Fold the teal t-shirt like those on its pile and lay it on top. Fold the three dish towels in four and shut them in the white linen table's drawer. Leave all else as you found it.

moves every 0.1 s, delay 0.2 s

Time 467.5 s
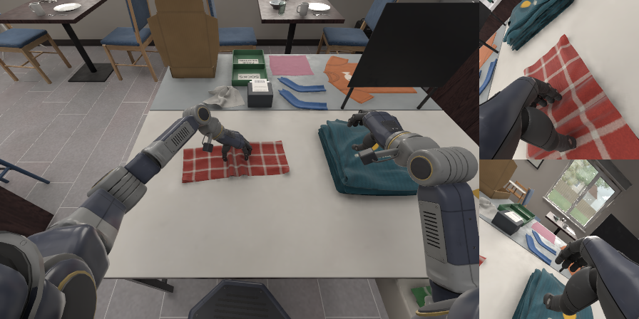C553 R582603352498587550495450586052t515513624i521580625m504580625r487581622l472583609e599618243 L495654371500600500401500488065t515488627i521411627m504407626r488406622l472406607e430602305 E505552

Lt501493498i500506499m500506500r500507500l500505502
Lt501494497i500510498m500511499r500513500l500512501
Lt500498499m500510500r500513500l500513501
Lt500501500m500508500r500511500l500511500
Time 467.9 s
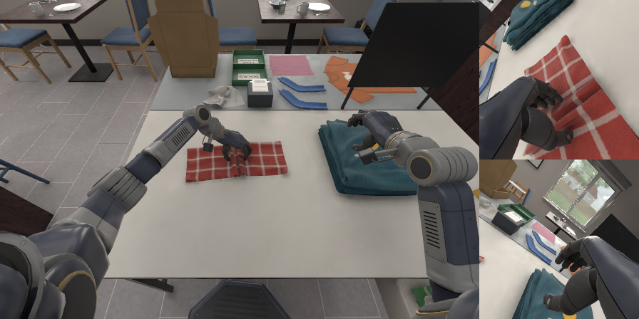C553 R582603352497587550495450587052t515513624i521580625m504580625r487581622l472583609e599618243 L495654371501600500401501488049t516478625i521416626m504411625r488410622l472408608e430602304 E505552

Li500503500m500505500r500507500l500505500
Lt499505500i500499500m500501500r500501500l500500501
Lt499511500i500494500m500495500r500493500l500495501
Lt499515500i500490500m500492500r500488500l500489500
